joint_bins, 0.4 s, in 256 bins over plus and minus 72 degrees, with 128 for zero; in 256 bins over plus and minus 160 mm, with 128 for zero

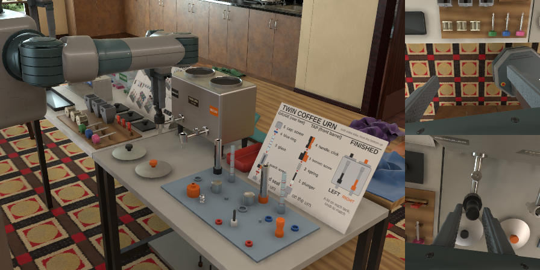R joints 87 10 -94 79 -93 84 -102, 649 25 190, 0 0 -100, -14 -99 0, 38. L joints 124 80 -97 119 -72 110 -138, 420 473 431, 0 0 -100, 0 -100 0, 128. Torso joints 757. Base. Camera -402 -1267 790, 65 64 -41, 71 -71 1

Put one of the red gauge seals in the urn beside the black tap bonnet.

131 145 129 151 127 129 137 75 128 128 128 128 128 128 128 255 128 128 128 128
